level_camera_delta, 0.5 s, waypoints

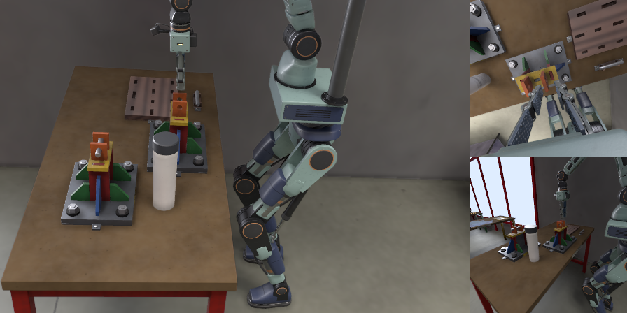R -95 844 1647, 5 100 1, -5 -1 100, 32. Base. Camera 1839, 6 56 82, 99 -10 0

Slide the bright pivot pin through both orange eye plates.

R519536600499558502500 B500500500
